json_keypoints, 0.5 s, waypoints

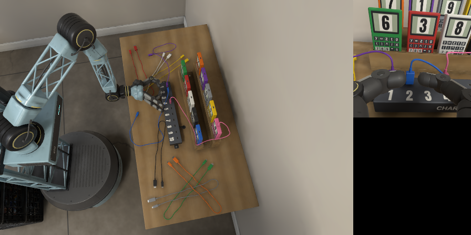R 686 312 85, 99 8 -12, 9 -100 2, 17, tips 0 -21 158, 30 124 158, 0 19 160, -30 125 156. Base. Camera 737 -374 1420, 2 35 -94, 100 -6 0
{"arm": {"points": [566.8, 301.6, 98.5, 683.9, 330.1, 84.1, 687.1, 293.5, 85.0], "thumb": [0.0, -21.3, 158.0], "index": [30.3, 123.6, 158.0], "middle": [0.0, 18.8, 160.2], "ring": [-30.3, 125.3, 156.5]}, "base": [0.0, 0.0, 0.000]}

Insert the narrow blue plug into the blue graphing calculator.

{"arm": {"points": [501.5, 283.8, 139.4, 615.9, 316.1, 115.1, 620.5, 280.0, 116.1], "thumb": [0.0, -21.0, 158.3], "index": [30.3, 125.7, 156.0], "middle": [0.0, 18.9, 160.3], "ring": [-30.3, 125.1, 156.7]}, "base": [-0.1, 0.0, 0.000]}
